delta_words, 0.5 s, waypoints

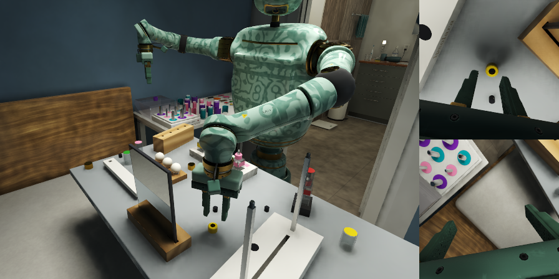R -285 219 1189, 1 100 0, 28 0 -96, 110. L 25 415 488, 0 100 0, -94 0 34, 36. Base. Camera 1275, 1 41 91, 100 -2 0

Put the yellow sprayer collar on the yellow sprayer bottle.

R right 0 L left 1 down 8 away 1 tipaway 0 open 8 B500500500
